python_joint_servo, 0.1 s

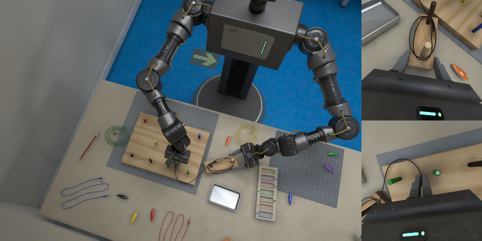R joints 79 16 -89 70 -69 -26 -44, 678 -143 45, 38 1 -93, 4 -100 0, 6. L joints 62 42 -88 102 -27 -15 -109, 561 112 21, 39 -63 -67, -85 -53 0, 60. Torso joints 705. Camera 959 21 1480, -33 -14 -93, -33 94 -3
right.servo_j([1.383, 0.284, -1.557, 1.217, -1.209, -0.448, -0.765])
right.gripper.move(0.006)
left.servo_j([1.082, 0.735, -1.544, 1.787, -0.465, -0.258, -1.894])
left.gripper.move(0.060)
torso.move(0.705)

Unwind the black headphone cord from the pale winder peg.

right.servo_j([1.451, 0.289, -1.554, 1.262, -1.277, -0.409, -0.701])
right.gripper.move(0.000)
left.servo_j([1.082, 0.735, -1.544, 1.788, -0.464, -0.256, -1.897])
left.gripper.move(0.050)
